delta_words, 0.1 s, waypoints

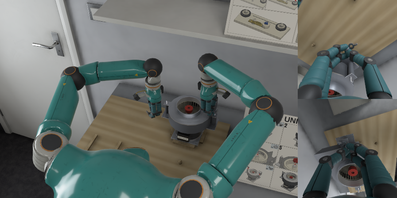R 179 1012 958, 8 100 -4, -57 1 -82, 0, tips 0 -2 144, 12 5 145, -12 -4 143. L -49 1048 996, -5 100 -3, -36 1 93, 0, tips 0 2 143, 12 -6 146, -12 -2 144. Base. Camera 1207, -4 70 72, 100 6 0

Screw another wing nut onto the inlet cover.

R right 0 tipaway 0 open 1t500517491i500476485m500489493 L right 13 up 24 away 4 tipnear 1 cw 8 tipleft 1t500479486i500519490m500515492 B500500499
